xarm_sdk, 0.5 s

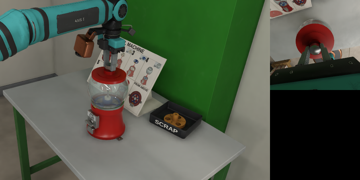R 579 226 300, 0 0 -100, 20 -98 0, 33. Camera 101 -700 776, 48 73 -48, 86 -50 9
arm.set_servo_cartesian([578.6, 226.2, 299.6, -179.8, 0.0, 11.5])
arm.set_gripper_position(256)

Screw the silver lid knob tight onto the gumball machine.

arm.set_servo_cartesian([577.9, 225.6, 299.2, -179.9, 0.0, -46.5])
arm.set_gripper_position(0)
